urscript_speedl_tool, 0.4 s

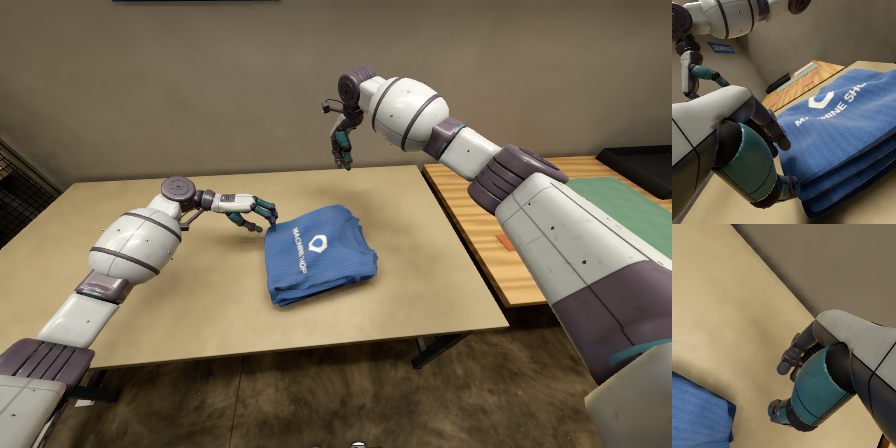R 30 449 696, 14 93 -35, -34 38 86, 37, tips 21 29 153, 30 86 155, 5 86 154. L -241 563 504, 46 88 7, -87 47 -14, 37, tips 21 -29 153, 30 -87 155, 6 -87 155. Base. Head -5 48. Camera 672, 0 74 67, 100 0 0

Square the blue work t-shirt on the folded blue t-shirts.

speedl(in_tool([0.000, 0.000, 0.000, 0.00, 0.00, 0.00]), a=5) # right
rq_move(177) # right
set_thumb([0.000, 0.000, 0.000]) # right
set_index([0.000, 0.000, 0.000]) # right
set_middle([0.000, 0.000, 0.000]) # right
speedl(in_tool([0.004, 0.005, 0.009, 0.00, 0.00, 0.00]), a=5) # left
rq_move(174) # left
set_thumb([0.000, 0.000, 0.000]) # left
set_index([0.000, 0.000, 0.000]) # left
set_middle([0.000, 0.000, 0.000]) # left
set_base([0.000, 0.000, 0.000])
set_head([0.00, 0.00])
